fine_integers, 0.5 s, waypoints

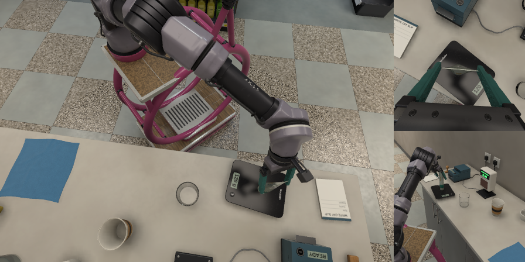R 151 754 141, 16 44 -88, 94 -35 0, 80. Camera 395 655 762, -24 -30 -92, -80 60 1
15069,75417,14129,-23042,-16035,-5712,7984

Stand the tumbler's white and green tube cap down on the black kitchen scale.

14278,73132,19427,-22981,-15994,-5871,7984
